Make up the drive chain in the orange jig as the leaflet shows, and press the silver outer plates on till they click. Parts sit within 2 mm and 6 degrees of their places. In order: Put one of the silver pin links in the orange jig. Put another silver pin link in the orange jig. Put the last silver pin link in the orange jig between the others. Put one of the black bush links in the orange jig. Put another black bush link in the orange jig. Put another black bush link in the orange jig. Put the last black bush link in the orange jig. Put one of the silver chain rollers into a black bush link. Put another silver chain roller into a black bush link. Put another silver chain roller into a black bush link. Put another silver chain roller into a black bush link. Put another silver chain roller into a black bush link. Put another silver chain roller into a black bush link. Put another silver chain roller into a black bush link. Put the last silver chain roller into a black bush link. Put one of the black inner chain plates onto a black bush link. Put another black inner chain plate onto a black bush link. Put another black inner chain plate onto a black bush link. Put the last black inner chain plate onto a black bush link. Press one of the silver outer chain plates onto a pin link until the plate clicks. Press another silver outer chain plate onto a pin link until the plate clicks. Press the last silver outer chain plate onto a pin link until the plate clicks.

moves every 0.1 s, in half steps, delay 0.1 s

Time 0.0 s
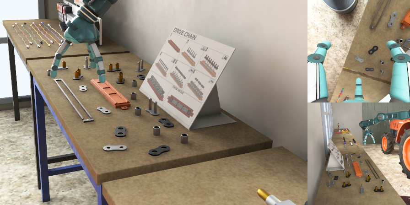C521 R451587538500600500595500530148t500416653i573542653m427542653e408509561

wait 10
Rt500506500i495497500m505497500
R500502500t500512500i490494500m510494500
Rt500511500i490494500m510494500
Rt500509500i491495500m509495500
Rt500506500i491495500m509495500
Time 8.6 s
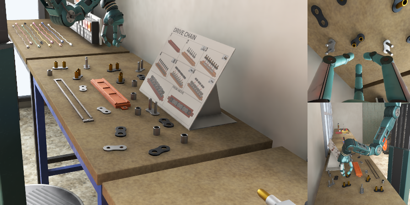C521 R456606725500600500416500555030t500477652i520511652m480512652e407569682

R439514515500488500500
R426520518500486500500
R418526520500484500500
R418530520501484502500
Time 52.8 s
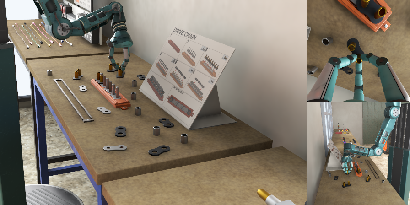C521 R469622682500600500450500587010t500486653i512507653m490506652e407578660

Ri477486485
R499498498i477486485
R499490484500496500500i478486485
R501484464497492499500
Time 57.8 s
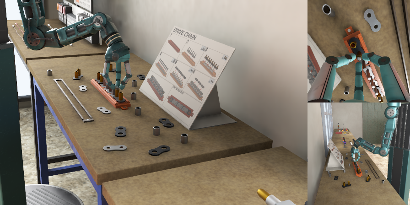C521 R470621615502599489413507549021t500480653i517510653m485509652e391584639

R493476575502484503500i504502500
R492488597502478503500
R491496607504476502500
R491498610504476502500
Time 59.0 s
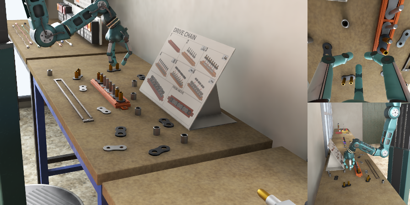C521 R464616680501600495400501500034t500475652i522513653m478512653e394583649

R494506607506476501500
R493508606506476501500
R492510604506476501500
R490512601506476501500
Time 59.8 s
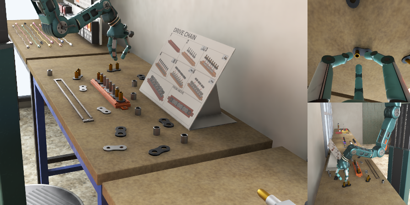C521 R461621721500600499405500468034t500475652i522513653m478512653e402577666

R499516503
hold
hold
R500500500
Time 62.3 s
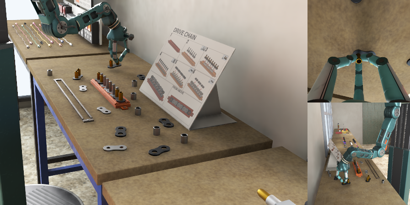C521 R461623722500600500405500467011t500486652i512507653m489506652e402577667

R500498500500500500500t500515492i479488486m520489487
Ri478487485m520489486
Rm520489487
R500500496500502500500
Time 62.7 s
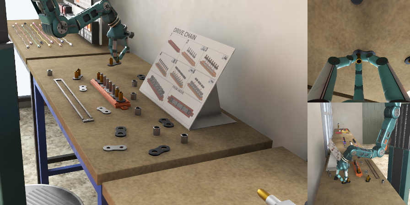C521 R461622722500600500406500467010t500487651i512507652m489506652e402577667

R499494484500508500500
R501488471503518501500
R502486454503528501500
R502486440503534501500
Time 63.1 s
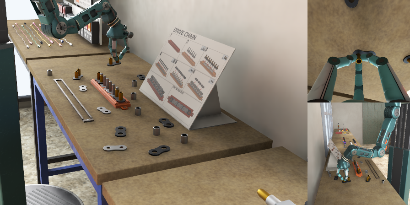C521 R461621719500600501404500473010t500487651i512507652m490506652e401578665

R503486425502542499500
R506486416500548500500
R508488410500550500500
R508488408499550498500
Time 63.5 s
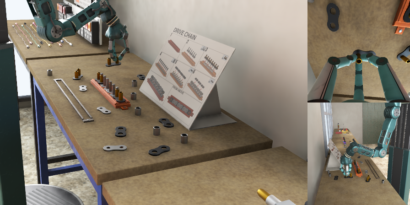C521 R462618703501600503400501504010t500487651i512507652m490506652e398581659

R509488405497550499500
R509488405497550499500
R509490405497550499500
R509490405497550499500
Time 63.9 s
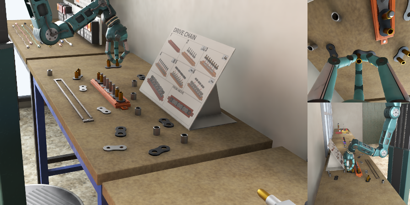C521 R464616682503600502409502541010t500486651i512507652m490506652e396582653

R509490405497550499500
R509492405498550501500
R506492404499550503500
R506490404499550503500
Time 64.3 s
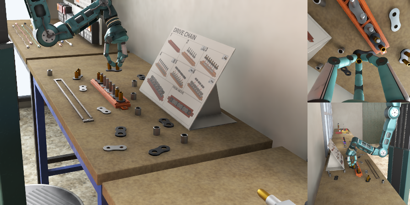C521 R466614661503600501431502572010t500487651i512507652m490506652e397582649

R504492405501548502500
R501494407502548503500
R499494408503548508500
R498494414503546508500
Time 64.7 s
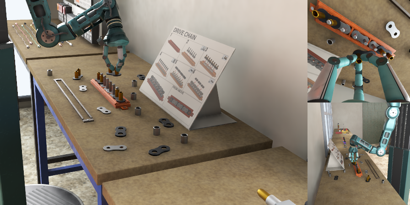C521 R467612640502600501462499593010t500487651i512507652m490506652e400582645

R497496427504540507500
R496500444504532507500
R498510466501520506500
R498516485499510503500
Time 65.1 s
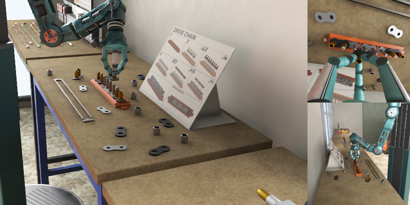C521 R466612624497600506492494600010t500486651i512507652m490506652e406580640

R498512497i478486485m520490488
hold
hold
hold
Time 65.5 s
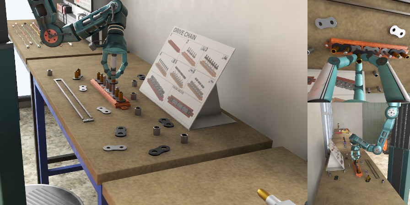C521 R466614622496600506497494600010t500486651i512507652m490506652e406580640

R502502499
R502502499500502500500
R502504499
R500506500
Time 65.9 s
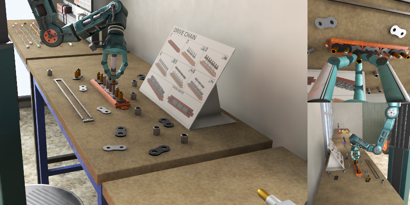C521 R466615622496600505497494600010t500486651i512507652m490506652e407580640

R500512500i478486485m520490488
R500516500i478486485m520490488
R500524500i478486485m520490487
R500530500i478486485m520490487
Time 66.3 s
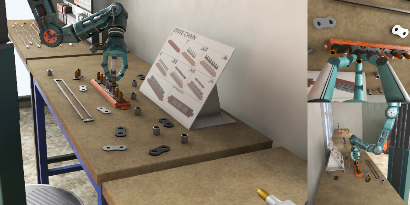C521 R466617622496600505498495600010t500486651i512507652m490506652e406580640

R500530500i478486485m520490487
R500526500i478486485m520490487
R500520500i478486485m520490487
R500512500t501515492i478486485m520490487
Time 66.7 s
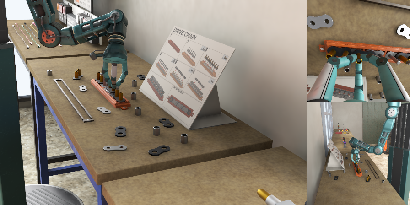C521 R466624622496600505498494600010t500486651i512507652m490506652e404581640

R500508500t501515492i478486485m520490487
R500506500t501515492i478486485m520490487
Rt501515492i478486485m520490487
Rt501515492i478486485m520490488
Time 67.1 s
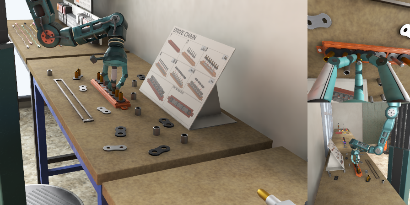C521 R466626622496600505498494600010t500486651i512507652m490506652e404581640

Rt501515492i478486485m520490488
Rt501515492i478486485m520490488
Rt501512494i483489489m515493491
Rt500504498i494496497m505497497
Rt500499500i501500500m499500500
R500498500t500499500
R500494500t500498500i501501500m499501500
R500482500t500498500i501501500m498501500
R500468504500498500500t500494500i505503500m494504500
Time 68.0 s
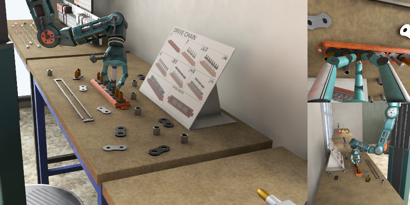C521 R466625622496600505498494600015t500484652i514508653m488507653e404581640

R501460521500492500500t500491500i508505499m491505500
R504458540500486500500
R503472569498476501500i504502500
R500488594498468501500
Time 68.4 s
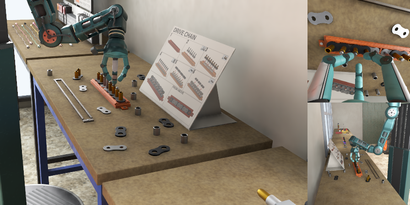C521 R467617626496600505492495600031t500476652i521512652m480511653e405581641

R495496605500466500500
R489500603503468501500t500500501
R487502600503468501500
R488504597501468502500
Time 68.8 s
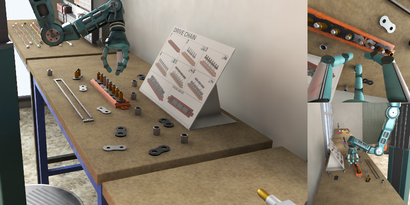C521 R466616648495600503468495595034t500474652i522513653m478512653e403581647

R491506584501472502500
R493508568502478499500
R496508550502484499500
R497508533503490501500
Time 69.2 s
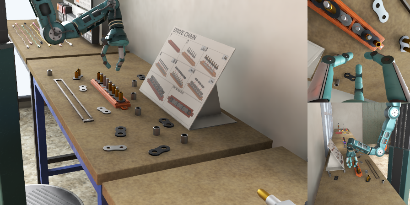C521 R463617666494600502449495586034t500475653i522513653m478512653e402581652

R500506514
R500502504
R500500500500500500500
hold
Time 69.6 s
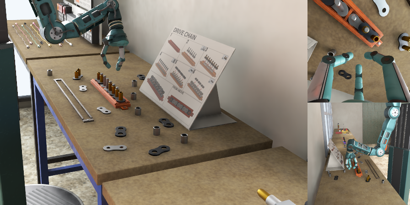C521 R463618671493600502445495583034t500475653i522513653m478512653e402580653

hold
B500500506
B500500517
B500500530
R499500503 B500500542
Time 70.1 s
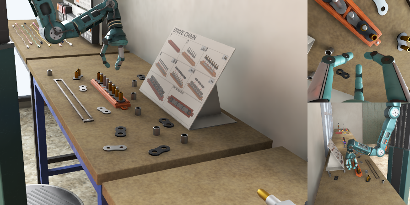C521 R461618674493600502442494582034t500475653i522513653m478512653e402580654

B500500552
B500500560
B500500566
B500500572
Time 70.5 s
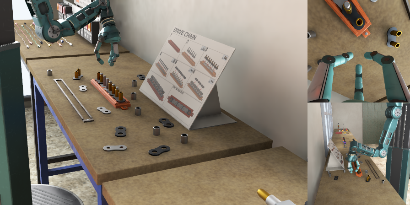C521 R452618689493600501430494571034t500475653i522513653m478512653e397580659

R500500500500498500500 B500500575
B500500577
R498500500 B500500576
B500500574
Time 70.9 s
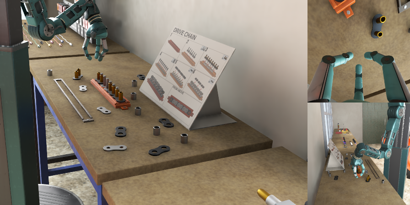C521 R435618706493600499415495552034t500475653i522513653m478512653e388580665

B500500570
B500500563
B500500555
B500500545
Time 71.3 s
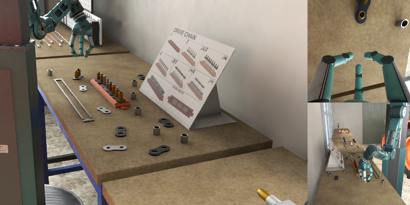C521 R417618718493600498406495534034t500475653i522513653m478512653e379580668

B500500535
R502500498 B500500523
B500500511
R502498498500502500500 B496500503
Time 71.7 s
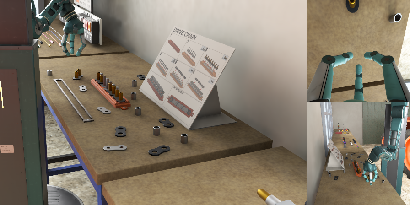C521 R408618722494600497403495525034t500475653i522513653m478512653e374581669

R502498500 B487500503
B476500507
R501498494 B465500511
B455499515
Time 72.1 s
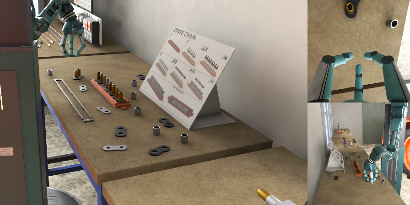C521 R408619716494600496403495524034t500475653i522513653m478512653e375580664

B446499518
B440499518
B436499518
B435499520
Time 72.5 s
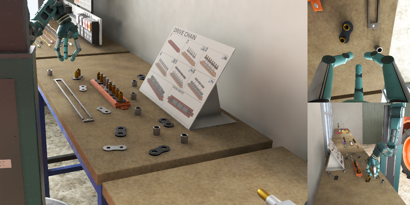C521 R406618694494600497402495519034t500475653i522513653m478512653e375580642

B435499520
R498500499 B438499520
B442499519
R501500502 B448499516
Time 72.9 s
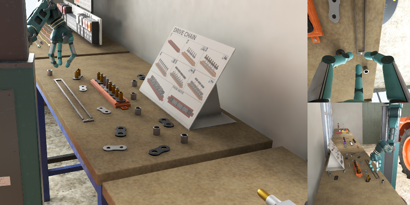C521 R405618668494600497401495513034t500475653i522513653m478512653e378580614

B456499513
B466499510
B477500506
B489500502
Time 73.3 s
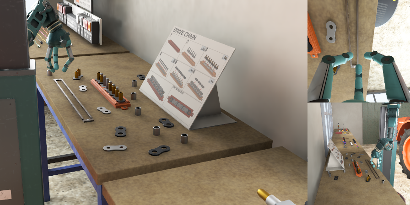C521 R406618651494600497401494509034t500475653i522513653m478512653e381580595

B497500497
B501500485
B501500469
B500500454
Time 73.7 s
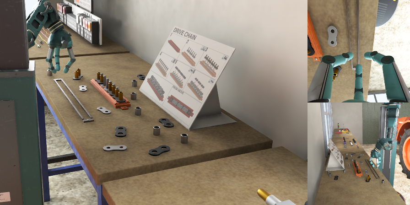C521 R409618650494600496401495512034t500475653i522513653m478512653e382580592

B499500443
R503500497 B500500435
B500500430
B500500428
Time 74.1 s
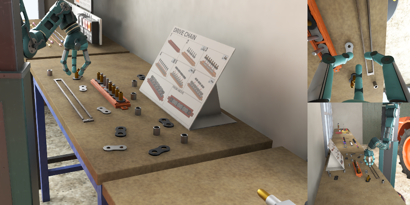C521 R427618643494600498405495529034t500475653i522513653m478512653e390580592

B500500431
B500500437
B500500446
B500500458
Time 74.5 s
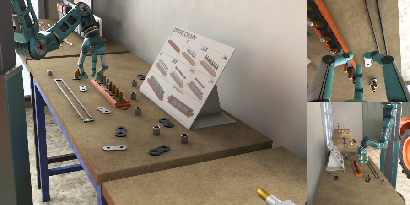C521 R446618632493600499413495548034t500475653i522513653m478512653e399580589

B500500472
B500500487
R496500503
hold
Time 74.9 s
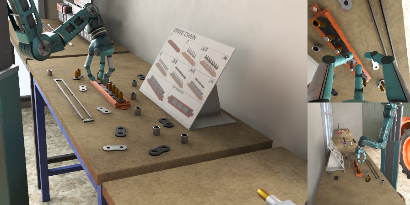C521 R452618628493600499416494554034t500475653i522513653m478512653e403580588

hold
hold
R494496513500496500500
R484492531500494500500
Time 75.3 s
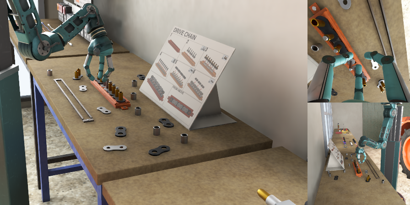C521 R451618628493600499416495554034t500475653i522513653m478512653e403580588

R477492548502490498500
R470496559502486498500
R464498572502484498500
R461500580502482498500
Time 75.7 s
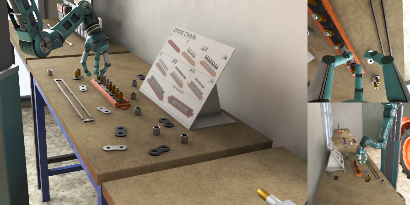C521 R445617639495600499411495546034t500475653i522513653m478512653e402579592

R460500585502482498500
R458502585502482498500
R457504583502482498500
R457506583502480498500
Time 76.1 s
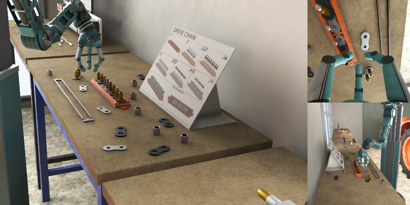C521 R436617658497600499406497533034t500475653i522513653m478512653e400576602

R457506583502480498500
R459508583502482498500
R461508582502482498500
R461510580502482498500
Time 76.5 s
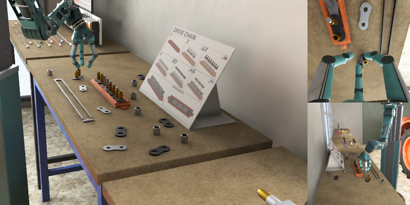C521 R427619676499600499402499520034t500475653i522513653m478512653e397569614

R465510568502484500500
R473512552502488500500
R484518533
R494520513502498500500
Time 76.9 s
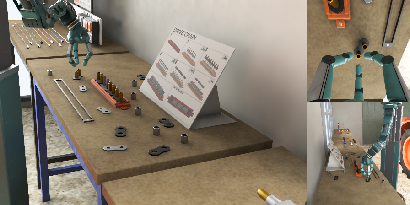C521 R420622690500600499400500509034t500475653i522513653m478512653e395561625

R498514502
hold
R500500500
hold
hold
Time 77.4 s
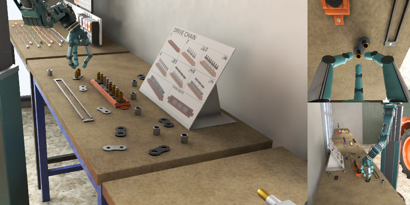C521 R420624691500600500400500508034t500475653i522513653m478512653e394560627

hold
hold
R502500500
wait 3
R500512500t500506500i495497500m505497500
R502526500
R502526498t500506500i495497500m505497500
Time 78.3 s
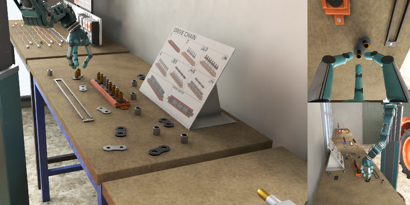C521 R420625691500600500400500508032t500476653i521512653m479512653e394559627

R500520498500498500500t500506500i495497500m505497500
R500512500t500506500i495497500m505497500
Rt500506500i495497500m505497500
Rt500506500i495497500m505497500
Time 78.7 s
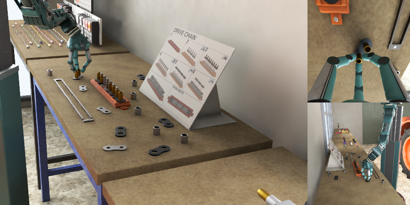C521 R420630690500600500400500508017t500484653i515509653m486508653e395559628

Rt500501499i499500499m503498499
Rt500507496i490494494m509495495
Rt500514492i482490488m517491489
Ri483490490
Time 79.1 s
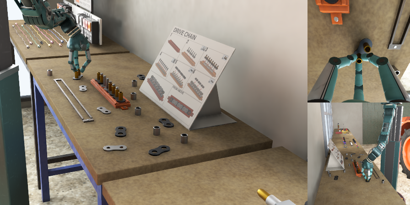C521 R420630690500600500400500508011t500487653i513508653m488507653e395559628

Rt500512494
hold
R500498500
R500490500
R500478500
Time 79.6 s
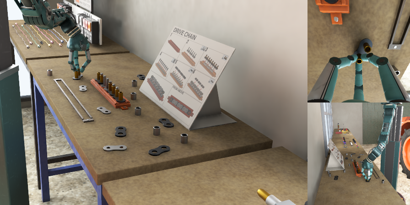C521 R420630690500600500400500508010t500488652i513507652m489506652e395559628

R500466500
R500460500
R500472500t500513493i481489488m517491489
Rt500515492i479488487m519490488
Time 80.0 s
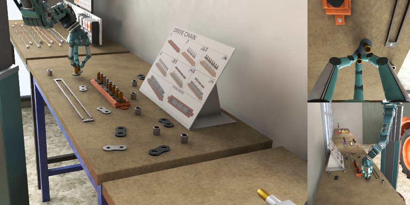C521 R420623691500600500400500508010t500488652i513507653m489506652e395560626

Rt500517491i477487485m521489486
hold
R502496498t500516491
R508488487500496500500m521489486
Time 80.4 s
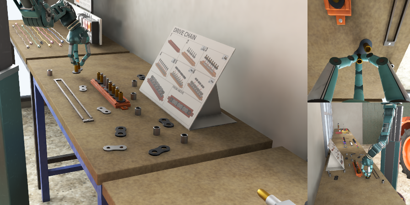C521 R420622691500600500400500508010t500488652i513507652m489506652e395560626

R520482473498492498500
R534480459498486498500
R545478445498480500500
R555476431498476500500
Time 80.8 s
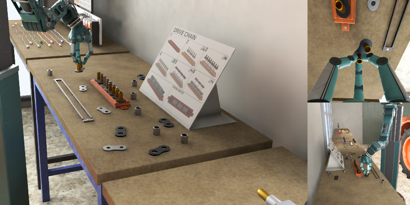C521 R425619685501600499400501501010t500488652i513507652m489506652e396565621

R560476425498474500500
R563478420496474499500
R565480420496472499500
R564482422496472501500m521489486
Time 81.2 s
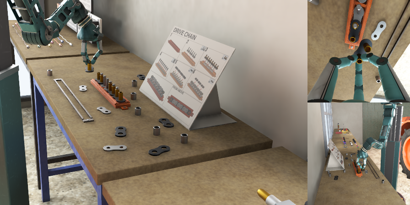C521 R437614669501600498402500483010t500488652i513507652m489506652e400574607

R560486425496474501500m521489486
R553492434498476498500m521489486
R543498447498480498500m522489486
R526508468m522489486
